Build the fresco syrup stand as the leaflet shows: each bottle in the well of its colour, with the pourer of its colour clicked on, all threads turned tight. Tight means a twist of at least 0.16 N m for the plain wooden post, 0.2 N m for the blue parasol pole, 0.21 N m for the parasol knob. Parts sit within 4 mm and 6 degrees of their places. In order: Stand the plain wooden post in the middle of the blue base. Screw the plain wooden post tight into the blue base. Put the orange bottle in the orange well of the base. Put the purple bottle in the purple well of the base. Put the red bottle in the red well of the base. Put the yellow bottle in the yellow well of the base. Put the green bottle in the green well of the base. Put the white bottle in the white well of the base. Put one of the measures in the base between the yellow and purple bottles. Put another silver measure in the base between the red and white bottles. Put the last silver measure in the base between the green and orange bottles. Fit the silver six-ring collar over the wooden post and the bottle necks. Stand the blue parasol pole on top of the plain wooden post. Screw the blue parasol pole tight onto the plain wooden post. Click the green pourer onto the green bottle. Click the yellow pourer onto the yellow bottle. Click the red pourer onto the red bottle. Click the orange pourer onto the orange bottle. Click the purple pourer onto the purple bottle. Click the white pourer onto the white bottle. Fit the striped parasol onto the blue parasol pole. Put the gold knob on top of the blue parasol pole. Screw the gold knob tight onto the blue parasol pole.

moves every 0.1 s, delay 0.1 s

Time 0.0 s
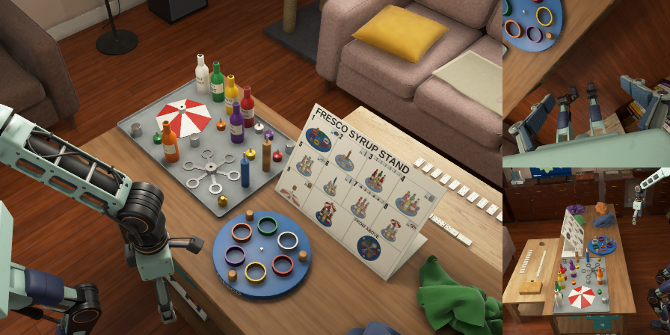C549 R452730374500600500527500404138e380610382

hold
B505502500
B516506500
B530511500
B542516500
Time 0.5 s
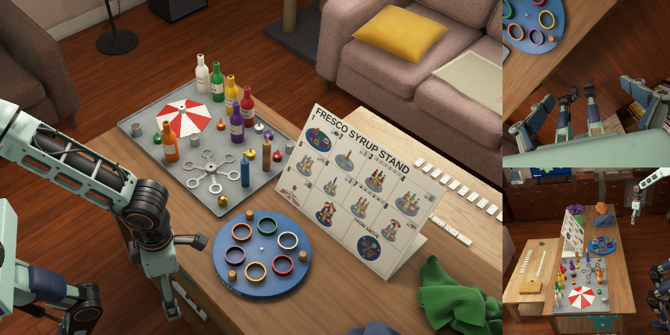C549 R455730377500600500527500404138e382610384

B548519500
B549519500
B543516500
B531511500
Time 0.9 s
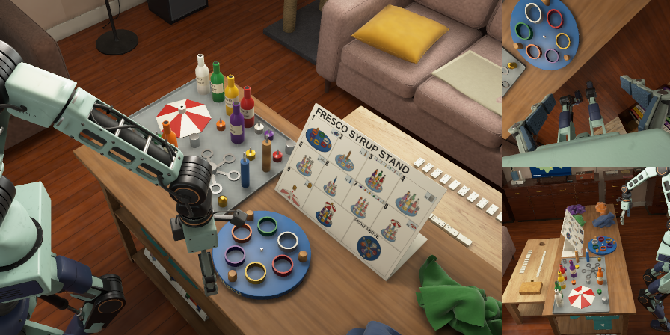C549 R473730390500600500527500404138e399610397

B516506500
hold
hold
hold
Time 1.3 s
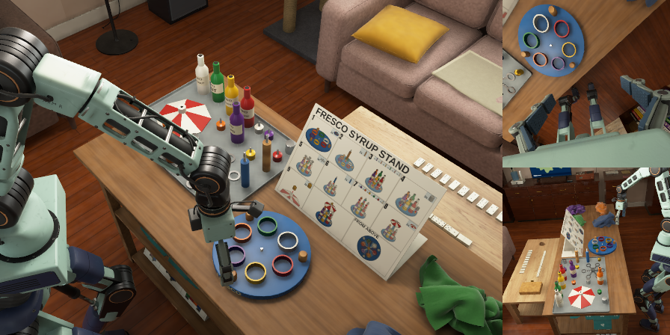C549 R479730394499600500527500404138e408610403

hold
hold
R500500502
R503501510500499500500
R506502521500498500500
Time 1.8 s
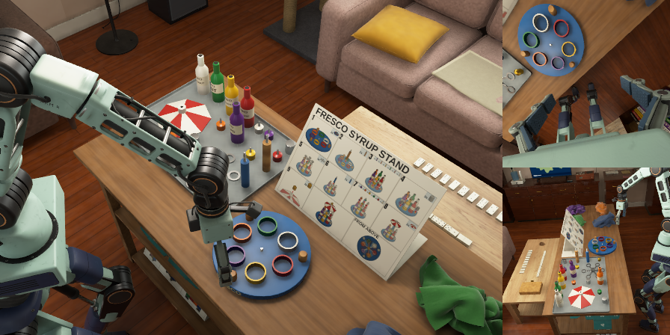C549 R479730395500600500527500404138e407610403

R509504534500497500500
R511505543500496500500
R513505547500496500500
R513505550500496500500
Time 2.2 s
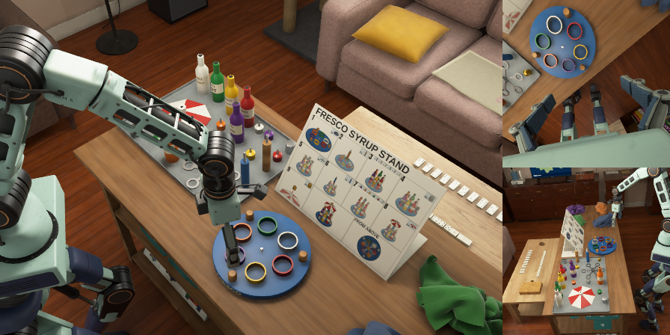C549 R482732408499600500531500405138e410612406

R513506550500496500500
R513506551501495499460
R513505550501495499460
R513505549500496500460
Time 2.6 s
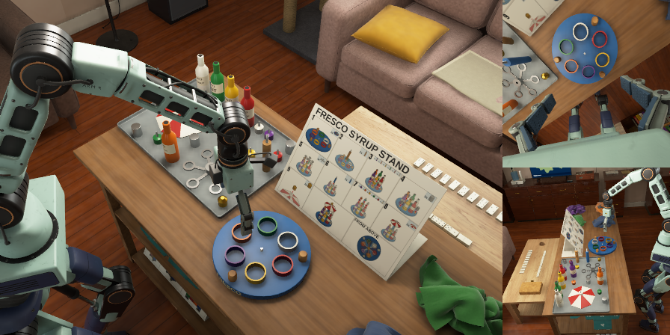C549 R488735433499600500538500408137e418617416

R513506550500496500460
R514506551501495499460
R513505551501495499460
R513505550501496499460
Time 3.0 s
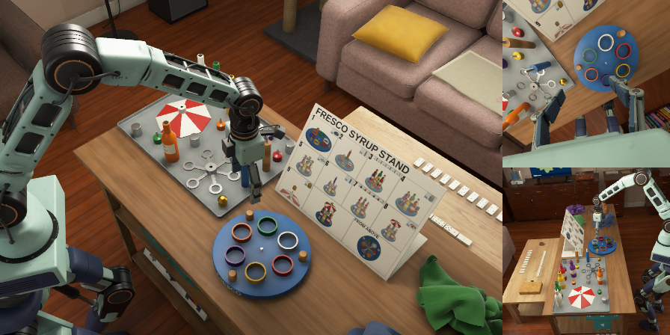C549 R493737452499600499544500410093e423622423

R513505550500496500464
R513505549500495500500
R513506550501495499500
R514506550501496499500
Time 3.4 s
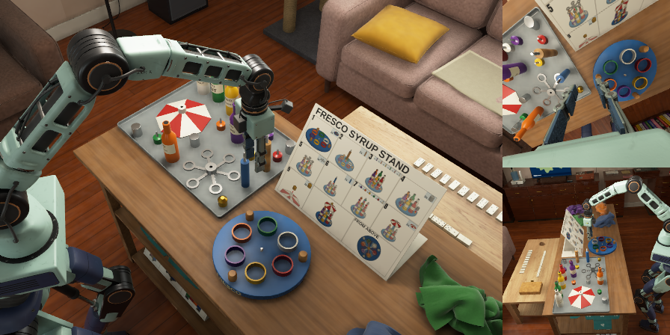C549 R499739477499600499551500414043e431635437

R513505549501496499500
R512505546501496499500
R511504540500496499500
R509504532500497500500
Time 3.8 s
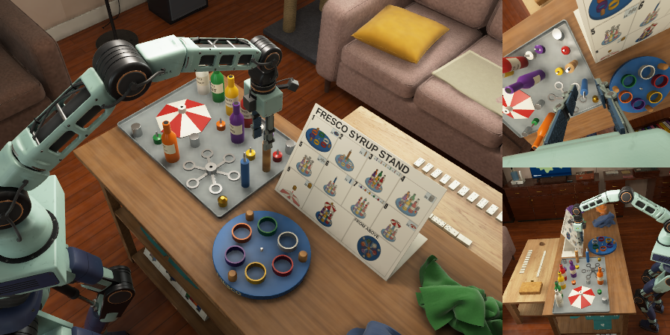C549 R504741498500600500556500417043e436651449

R507503523501498500500
R505501515
R502500507
hold
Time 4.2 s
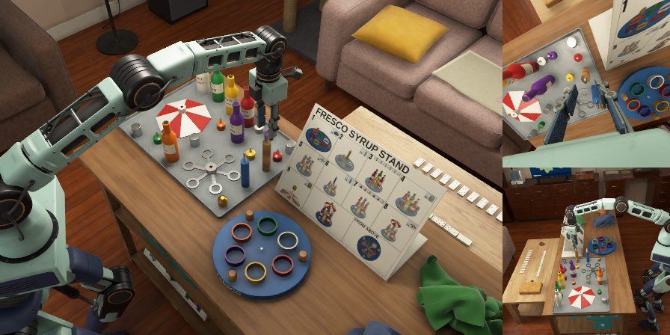C549 R507743506499600500558500419043e438660453

hold
hold
hold
R501512499
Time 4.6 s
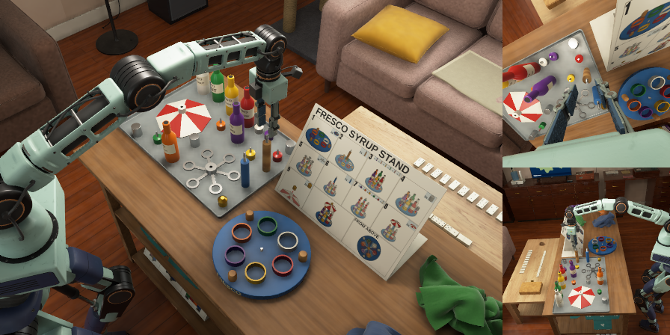C549 R507742507500600500558500418043e438660453

R501525498500500499500
R501534499
R500533500
R500529500
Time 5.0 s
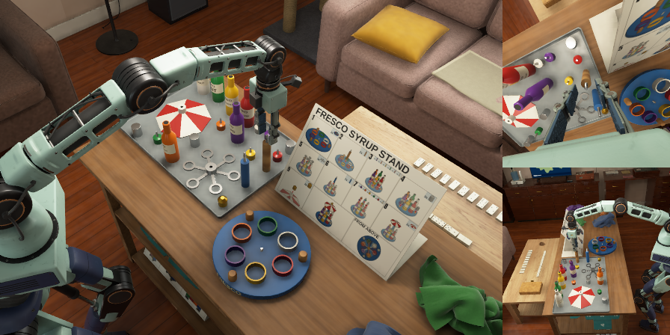C549 R507752506500600500558500418043e439662454

R500523500
R500516500
R500512500
R501506500
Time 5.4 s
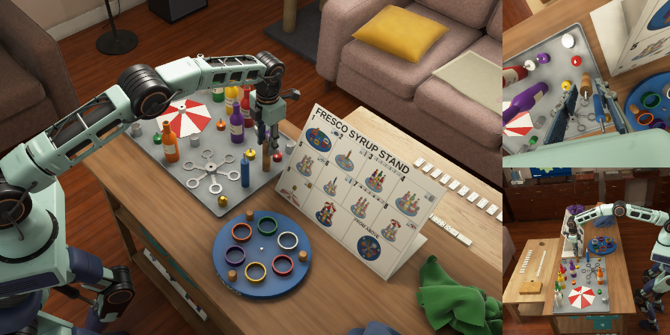C549 R507762506500600500558500418043e440667454

hold
hold
R500500500500500500460
R500500500500500500460
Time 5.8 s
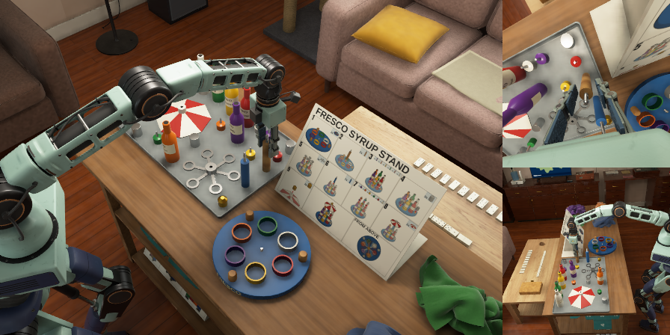C549 R507764506501600500558500418042e440668455

R499500500500500500460
R500500500500500500467
R500500500
hold
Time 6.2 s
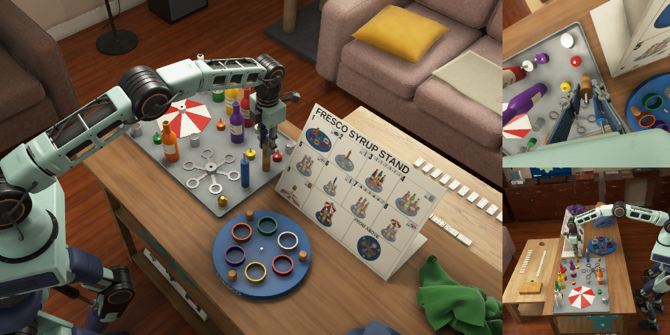C549 R507764506501600500558500419025e440668455

hold
hold
R500490500
R500479499
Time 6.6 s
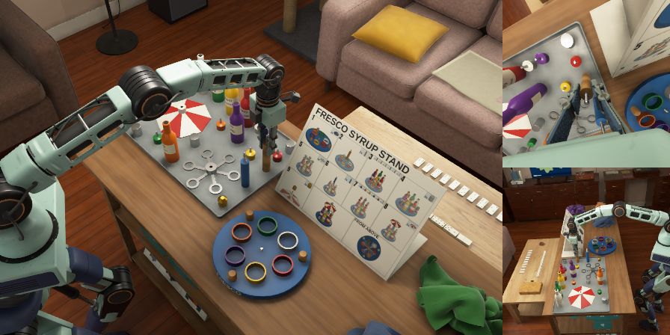C549 R507763506501600500558500419024e440667454

R499469492
R498468482
R498477467500502500500
R497489455500503501500
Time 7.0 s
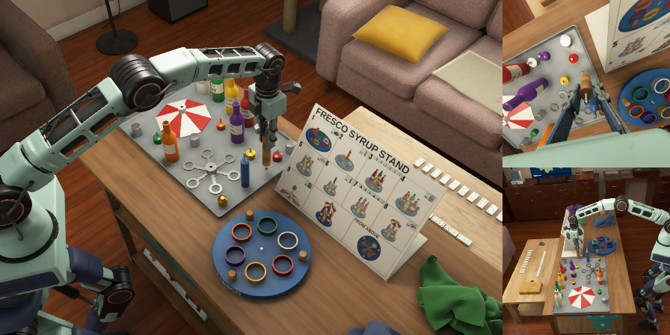C549 R507751501501600500558500418024e439658451

R498496448500503501500
R497498448500503500500
R497499449499502500500
R497498450499502500500
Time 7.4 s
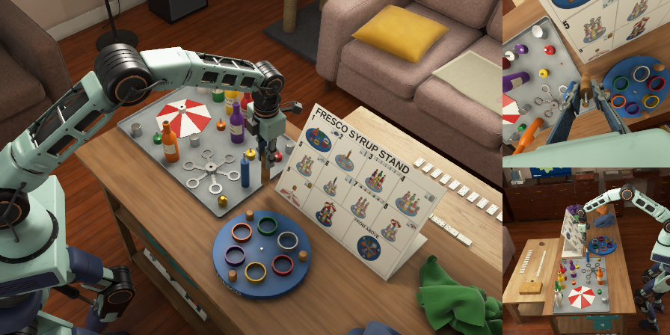C549 R506749476501600501554500416024e436640436

R497498448500503501500
R497498450500503501500
R497498449499503500500
R497499450499503500500
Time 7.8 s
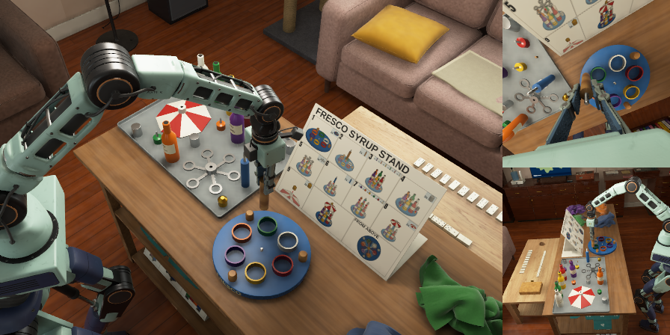C549 R505749456501600501550500414024e435634427

R497500451
R497501453500502500500
R498505463500502500500
R498511474499502500500
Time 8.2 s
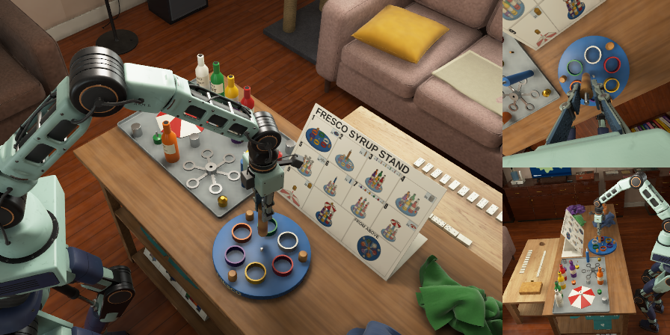C549 R504749435501600501547500412024e433629417

R499514487
R500512496
hold
R500501501
